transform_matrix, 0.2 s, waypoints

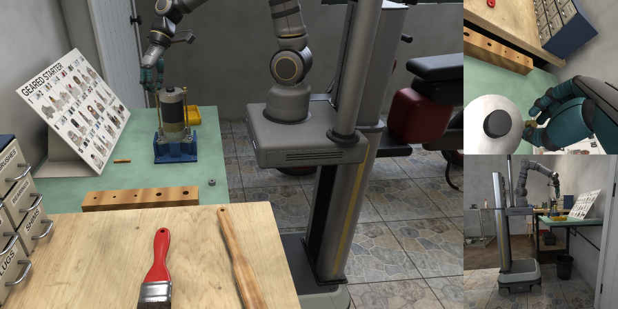R 453 3 1045, 0 0 -100, 60 80 0, 14, tips 13 26 105, 20 52 105, 5 52 106. Base. Camera 323 920 1379, -8 -84 -53, -100 10 0
matrix: -0.799 0.601 -0.002 0.453 0.601 0.799 -0.004 0.003 0.000 -0.004 -1.000 1.045; gripper: 0.014; thumb: 0.013 0.026 0.105; index: 0.020 0.052 0.105; middle: 0.005 0.052 0.106
base: 0.000 0.000 0.000

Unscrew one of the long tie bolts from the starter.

matrix: -0.385 0.923 -0.004 0.453 0.923 0.385 -0.003 0.003 -0.001 -0.005 -1.000 1.044; gripper: 0.013; index: 0.021 0.052 0.105
